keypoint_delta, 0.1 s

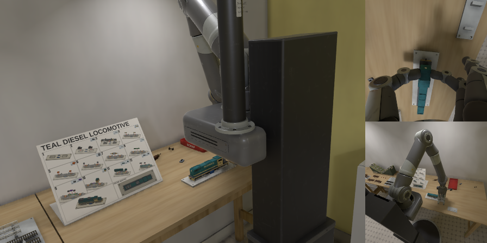R 140 528 1203, 1 100 -1, 66 -1 -75, 18, tips 0 -23 157, 30 95 176, 0 18 160, -30 95 176. Base. Camera 596, -3 29 96, 100 9 0

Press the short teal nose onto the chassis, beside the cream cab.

R498509498511500490491500511t500509496i500500500m500483492r500500500 B500500500
